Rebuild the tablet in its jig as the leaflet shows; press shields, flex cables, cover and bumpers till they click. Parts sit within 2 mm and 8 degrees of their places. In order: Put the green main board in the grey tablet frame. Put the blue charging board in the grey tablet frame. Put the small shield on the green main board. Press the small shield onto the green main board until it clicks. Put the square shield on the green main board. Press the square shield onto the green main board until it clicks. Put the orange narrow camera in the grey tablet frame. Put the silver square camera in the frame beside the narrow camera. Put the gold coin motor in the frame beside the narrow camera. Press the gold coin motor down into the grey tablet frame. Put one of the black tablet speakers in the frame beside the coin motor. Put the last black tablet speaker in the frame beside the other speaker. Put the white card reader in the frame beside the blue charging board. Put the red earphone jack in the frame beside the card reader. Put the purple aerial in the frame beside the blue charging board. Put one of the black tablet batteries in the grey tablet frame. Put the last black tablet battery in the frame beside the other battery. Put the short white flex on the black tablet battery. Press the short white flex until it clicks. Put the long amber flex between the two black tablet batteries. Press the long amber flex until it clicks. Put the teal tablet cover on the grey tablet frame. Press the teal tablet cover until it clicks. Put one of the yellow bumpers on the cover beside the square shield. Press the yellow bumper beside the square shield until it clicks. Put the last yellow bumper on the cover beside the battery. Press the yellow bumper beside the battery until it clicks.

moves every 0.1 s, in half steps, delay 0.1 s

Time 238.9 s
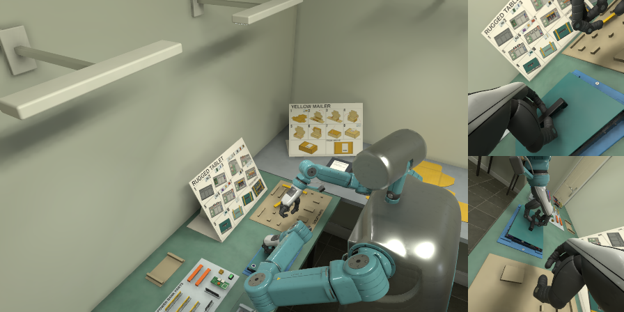C533 R557766543500600500416500446008t518530606i518564608m507543574e644740562 L537778497500600500584500446002t518466606i519442608m506455563e520728420

L500506500
L500506500t500496498i501505497
L500506500t500499499i500502499
Lt500501500i500499500
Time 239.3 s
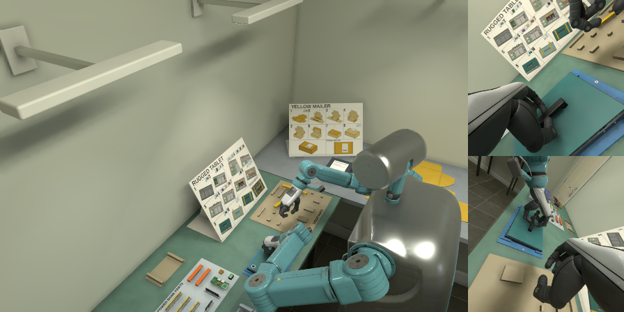C533 R557766543500600500416500446008t518530606i518564608m507543574e644740562 L537779497499600501584501446003t518466606i519442608m506455563e521729420

L500500500t500501500
Lt500502500i500498500
Lt500503501i500498500
Lt500503500i500497500
hold
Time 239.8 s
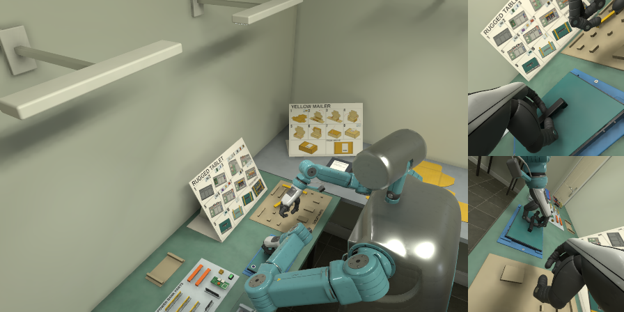C533 R557766543500600500416500446008t518530606i518564608m507543574e644740562 L537779497499600501584501446007t518469607i518439608m506455563e521729420

Lt500500499m500501505
Li499499500m500501506
Lt499499500m500499507
Lm500500506
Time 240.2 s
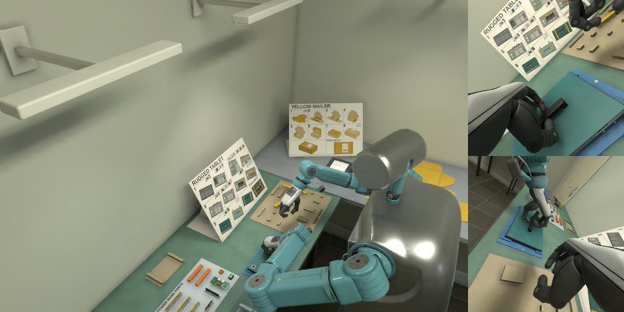C533 R557766543500600500416500446008t518530606i518564608m507543574e644740562 L537779497499600501584501446008t518470606i518437608m506456567e521729420

Lm500500505
Lm500501504
L500488500t500504500i500496500m500500502
L500466500
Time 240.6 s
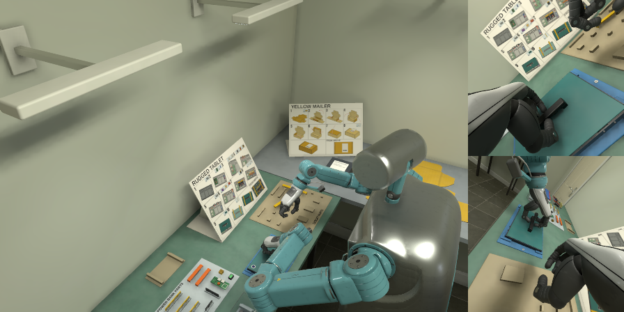C533 R557766543500600500416500446008t518530606i518564608m507543574e644740562 L537779497499600501584501446008t518469606i518436608m506456573e520728420

L500446500m500500501
L500440500e488472510
L500452500e490474509
L500476500
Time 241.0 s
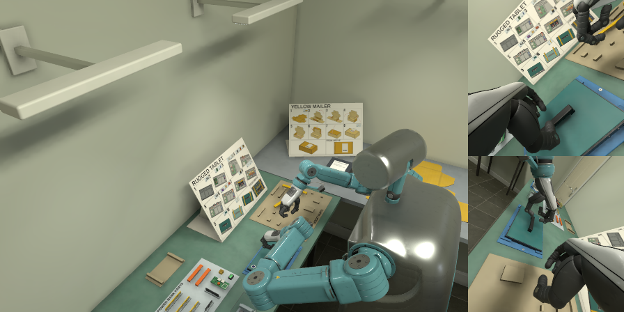C533 R557766543500600500416500446008t518530606i518564608m507543574e644740562 L537769497499600501584502446014t518473606i518433608m506456574e518724421

hold
hold
hold
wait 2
Lt513494503i499492503m500500505
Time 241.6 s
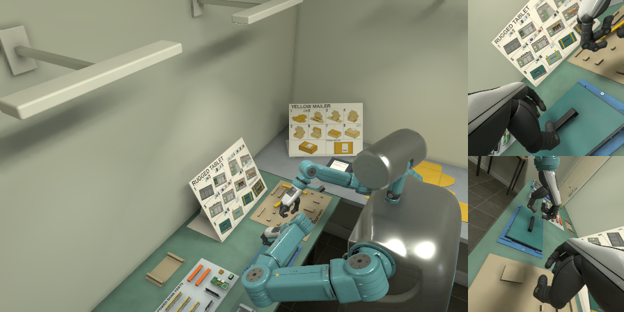C533 R557766543500600500416500446008t518530606i518564608m507543574e644740562 L537767497499600501584501446014t518473606i518433608m506456574e518723421

Lt534478501i499466509m499489532
Lt546459490i502441501m497446551
Lt538445475i508439489m498402530
Lt512442466i508457481m499400497
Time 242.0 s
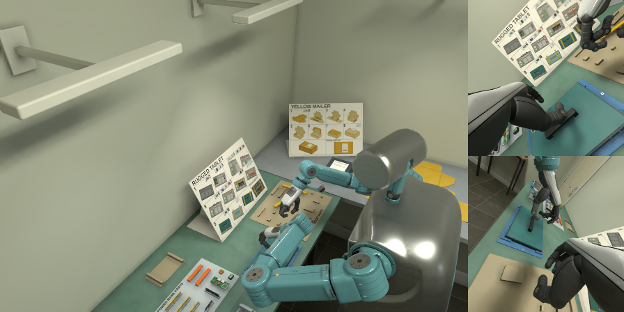C533 R557766543500600500416500446008t518530606i518564608m507543574e644740562 L537767497499600501584501446029t564439601i519378613m504411626e518723421

Lt492456471i508482489
Lt486476484i504495496m501486491
Lt491496499i499511510m500505504
Lt496514510i491539524m500543520
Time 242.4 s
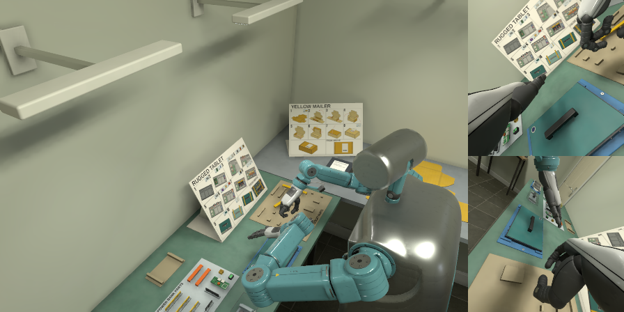C533 R557766543500600500416500446008t518530606i518564608m507543574e644740562 L537767497499600501584501446024t558397573i526362603m504354610e518723421

Lt490529515i491569526m500587501
Lt479542510i495576515m502594466
Lt468544499i499560501m503563453
Lt474533493i500530496m502522465
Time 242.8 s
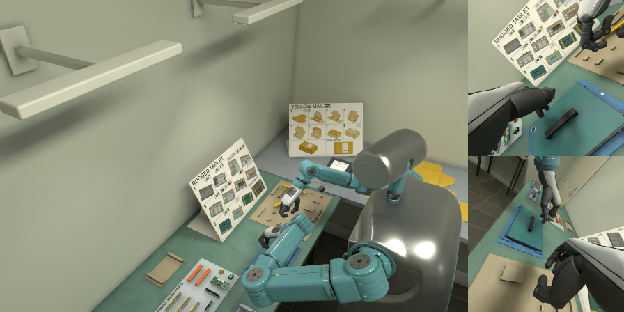C533 R557766543500600500416500446008t518530606i518564608m507543574e644740562 L537767497499600501584501446000t538435587i517440628m505453590e518723421

Lt484518495
Lt494507497i501503499m500501494
R502500502t499499500i499501500 L500500500500502502500t498502499m500500495
R505502517 L500504500502512502500t498502499
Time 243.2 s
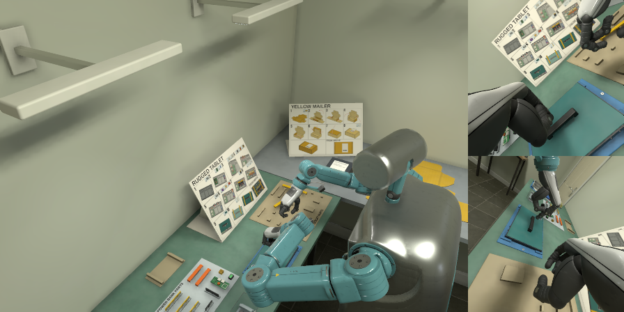C533 R558766544500600500416500446008t518530606i518564608m507543574e644740562 L537767497498600500584502445000t523454581i517451625m506456576e518723421

R510506538500498500500t500498500 L502510500503524505500i500501500m500500498
R516508560500494500500t500499500 L500510500507540507500
R524512577500488500500 L502506500509554508500
R529514594500482500500 L500504498511564508500e479476434
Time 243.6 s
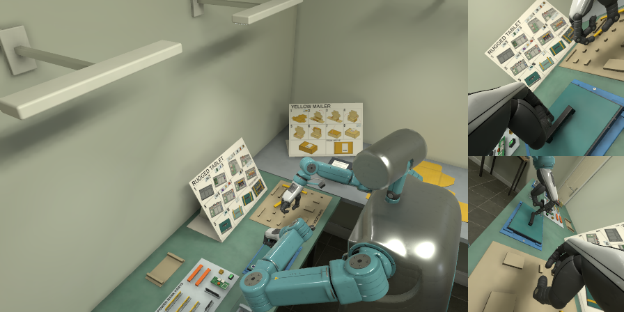C533 R561768555500600500418500442009t517529606i517564608m507543574e647737564 L537769497495600506566508425000t521455581i517452625m506456575e516722413

R531514607500480500500 L501504496513568508500
R531514615500478500500 L498504498513568506500
R531514615502476500500 L498504498513568504500e488464439
R532516613502476500500 L498506498514564502500
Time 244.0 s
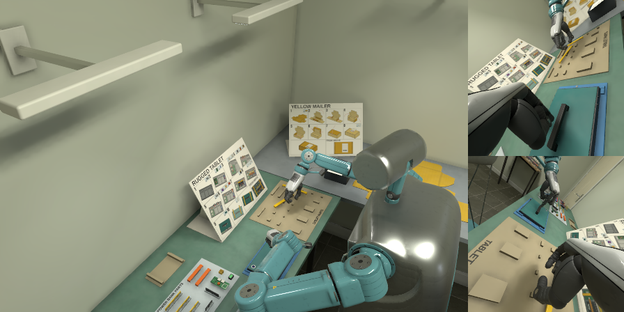C533 R568771578500600499428499430010t517529606i517565608m507543574e646732568 L537770497495598517522518404000t521455581i517452625m506456575e512716400

R530518611502476500500 L498506498512558500500
R528518600502478498500 L498506500511546498500
R522516585502478498500 L498508502509530497500
R517516566502480498500 L500510502504516499500
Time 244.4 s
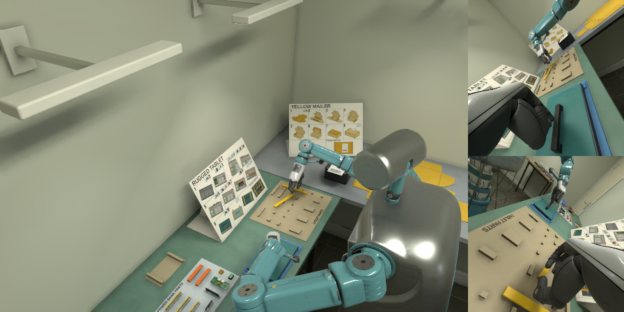C533 R574774599499600499441499420010t517529606i517565608m507543574e634724571 L537771497502597526490526404000t521455581i517452625m506456575e511708396

R512514547502484498500 L500512500
R508510526502490498500 L500510500
L502510498
L500510498
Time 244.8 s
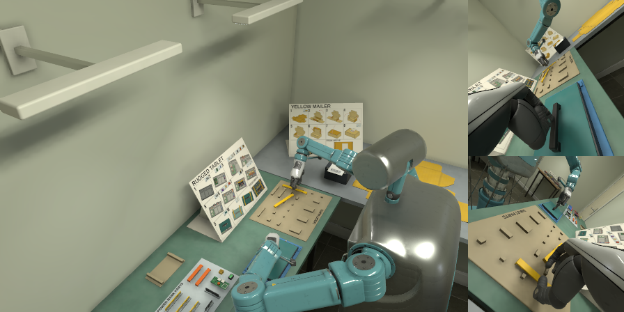C533 R575776605499600499447499415010t517529606i517565608m507543574e623716571 L537772497503596526487526404000t521455581i517452624m506456575e511708397

L500514498
L500518498
L500520498
L500524498
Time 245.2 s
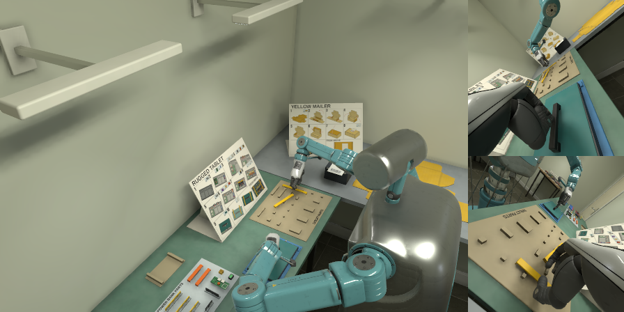C533 R576776605500600500447500415010t517529606i517565608m507543574e623716571 L537773497503596527487527405000t521455581i517453624m506456575e511709396

L501528496i500499500
hold
Li499498501
Li499500500
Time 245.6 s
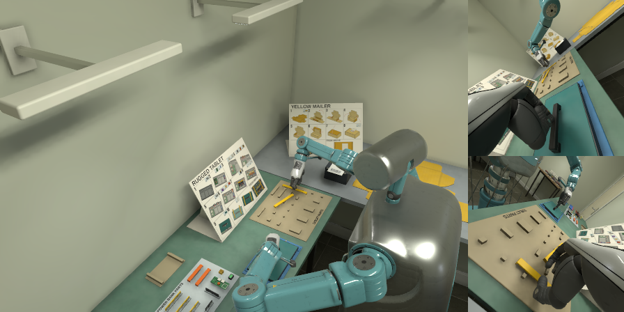C533 R576776605500600500447500415010t517529606i517565608m507543574e623716571 L537773497503596528487528405000t521455581i517453624m506456575e511709396

Li500499501
Li500501500
Li500498501
Li499497501
R497500504
hold
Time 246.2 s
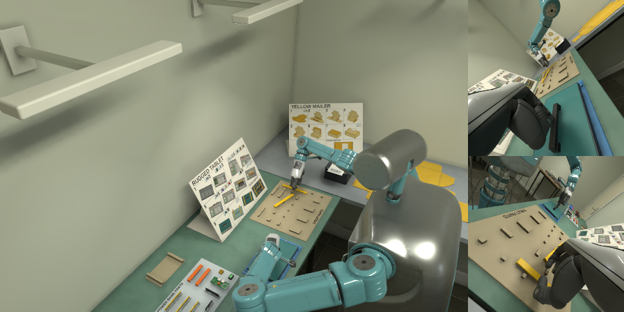C533 R576776605500600500447500415010t517529606i517565608m507543574e622716571 L537773497503596528487528405000t521456581i517453624m506456575e511709396

hold
Li499497501
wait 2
R500504500 L500506498i499496501
R502508498 L497484493e494472501
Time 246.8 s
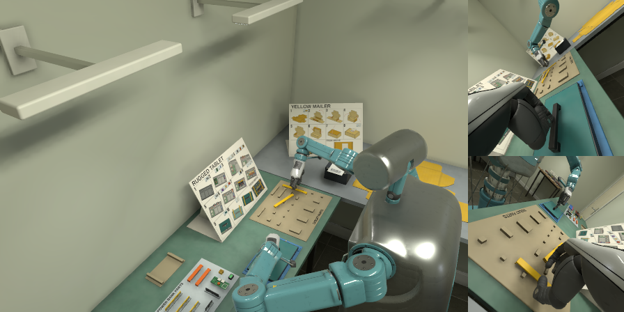C533 R575776605500600500447500415010t517529606i517565608m507543574e622716571 L537773497503596527487527405000t521456581i517452625m506456575e511709396

R507510497 L479466478492498501500e491442492
R509508495 L461458455488498502500i500499500
R507508493 L439472429483500503500i500499500
R505510495 L428486413481502503500e504394462
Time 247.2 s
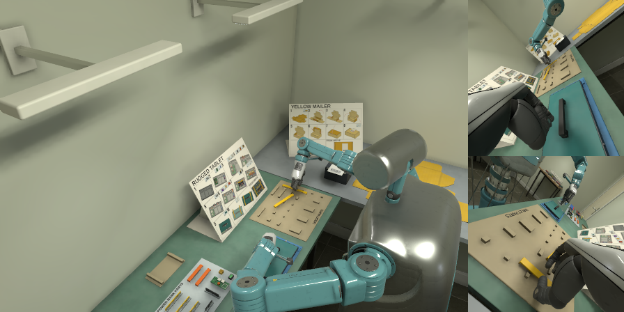C533 R577778605500600500447500415010t517529606i517565608m507543574e625718571 L529766488502598519487519403000t521456580i517453624m506456575e509694392

R502510498 L418494409481500503500i500498501e512422453
R502510498 L420496411482498501500i500498501e517480434
R500510498 L429500417482500501500e521524426
R500510500e498504498 L440502425482502501500e518526440
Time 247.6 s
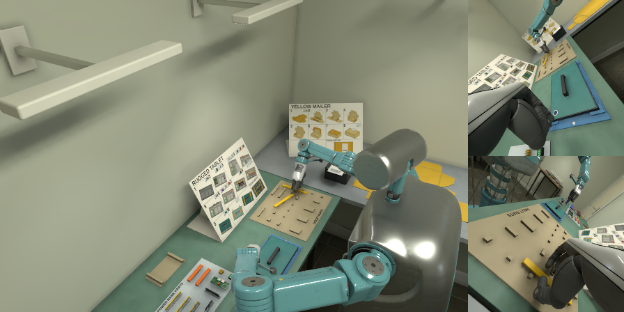C533 R577780604500600500447500415010t517529606i517565608m507543574e625719571 L513766469500600507488507401000t521456581i518452625m506456575e513687378

R500508500e498504500 L451502439488500502500
R502512500t500502500i500497500e498504500 L463504455492500501500
Rt500505500i501494500e496498499 L478500474
hold
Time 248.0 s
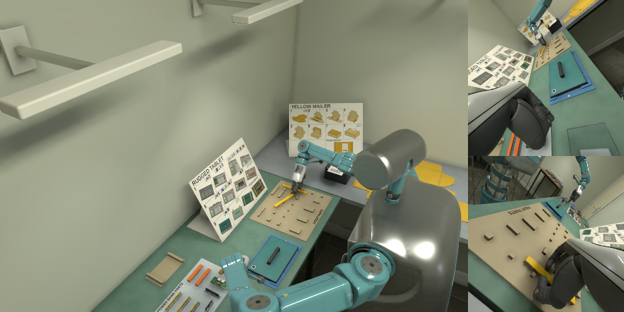C533 R577782604500600500447500415007t517530607i518562608m507543574e625720571 L505766459500600500487500401000t521456580i518452625m506456575e515689372

R498502500i501494500 L498502500
Rt500502500i500494500
Rt500498500i500499499
Rt500501498i500497497m500500499 L500500500
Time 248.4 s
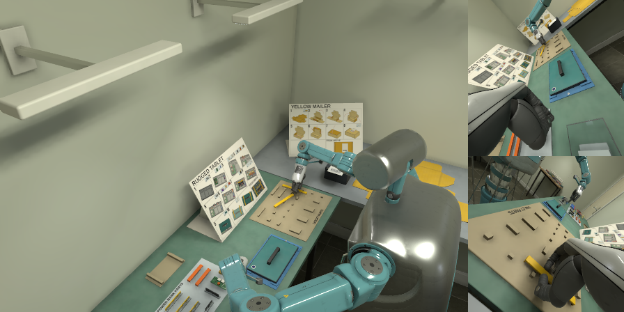C533 R577782604500600500447500415002t517533607i518558609m507543574e624719571 L504766459500600500487500401000t521456580i518452625m506456575e515689372

Rt500504497i501495496m500500497
Rt501502498i501497498
Rm500500497
Rt501502499i501496498m500500497
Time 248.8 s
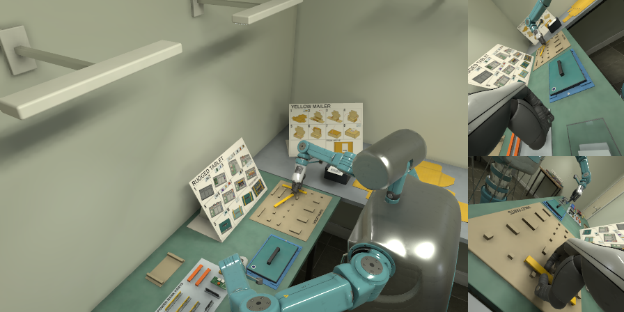C533 R577782604500600500447500415002t518533606i519558608m507543571e624719571 L504766459500600500487500401000t521456580i518452625m506456575e515689372

Rt500504498i501494497m500500497
Rt500505498i501493497m500500497
hold
R500492500t500506497i501492496m500500497
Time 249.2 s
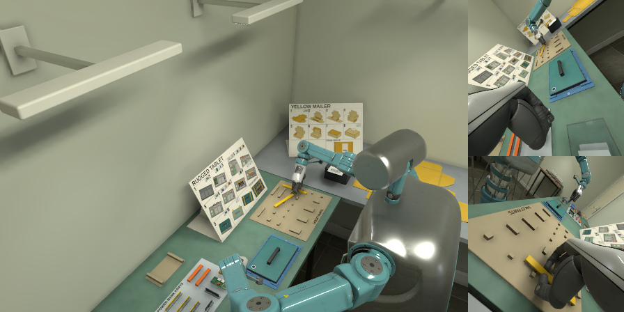C533 R577782604500600500447500415002t518533606i519558608m507543567e624719571 L504766459500600500487500401000t521456580i518452625m506456575e515689372

R500476498
R496460487
R488450463m500501498
R475452433500500500500
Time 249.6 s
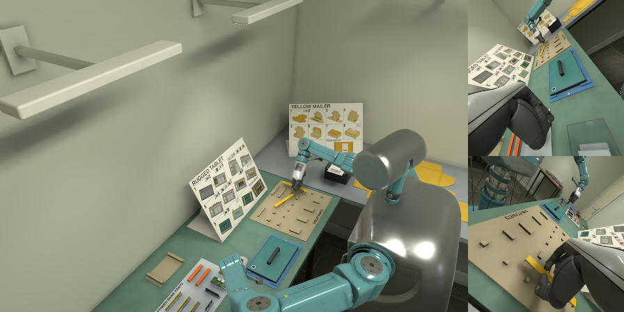C533 R576775601500600500447500415002t518533607i518558608m507543565e631722572 L504766459500600500487500401000t521456580i518452625m506456575e515689372

R466466403
R460478386m500501498
R458490379
R456496379
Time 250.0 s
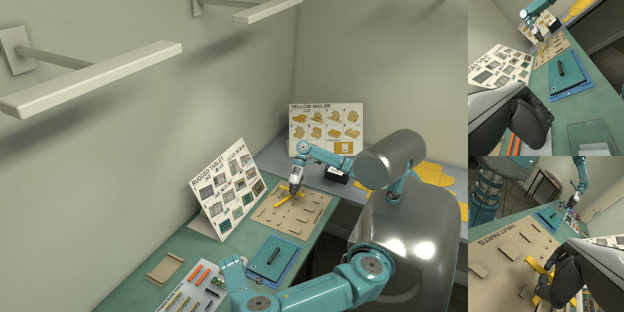C533 R568769579500600501447501415003t518533607i518558608m507545563e639730569 L504766459500600500487500401000t521456580i518452625m506456575e515689372

R454500377
R456500379
R456500379
R456502379
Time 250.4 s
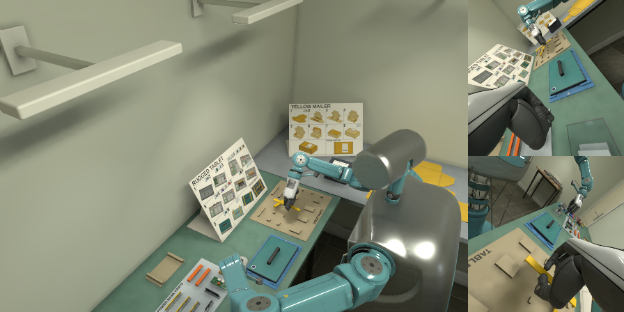C533 R559769553500600501447501415003t518533607i518558608m507545562e636737563 L504766459500600500487500401000t521456580i518452625m506456575e515689372

R456500379
R458500379
R458500379
R456500379
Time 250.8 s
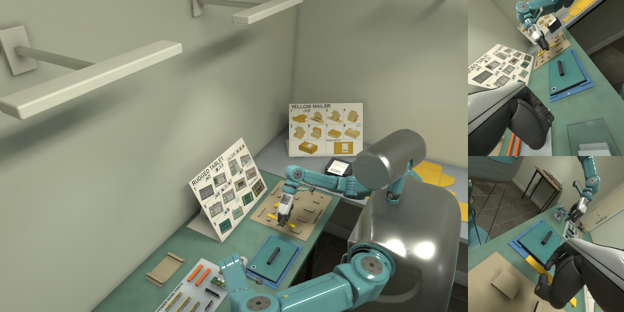C533 R550770528500600500447501415003t518533607i518558608m507545562e626743556 L504766459500600500487500401000t521456580i518452625m506456575e515689372

R456500379
R458500379
R458502379500502500500
R459506384
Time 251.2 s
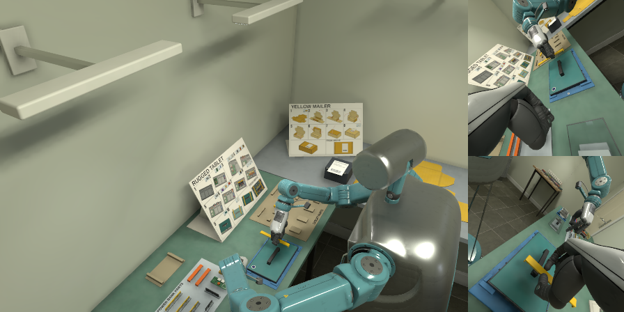C533 R540770502500600501447501415003t518533607i518558608m507545562e614745544 L504766459500600500487500401000t521456580i518452625m506456575e515689372

R460510390
R465518405
R474528429
R485534455
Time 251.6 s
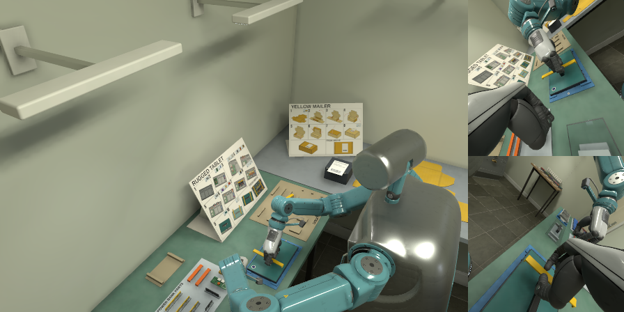C533 R533774482501600501446501416003t518533607i518558608m507545562e605746532 L504766459500600500487500401000t521456580i518452625m506456575e515689372

R493532481
R499524496
R502514502
hold
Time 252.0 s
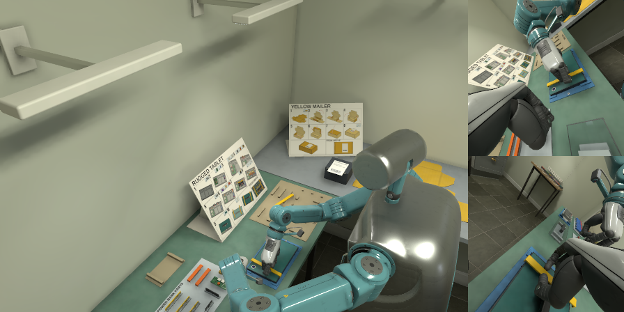C533 R532779480500600500446501416003t518533607i518558608m507545562e605748530 L504766459500600500487500401000t521456580i518452625m506456575e515689372

R500500500
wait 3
R500498500
R500498498
hold
hold
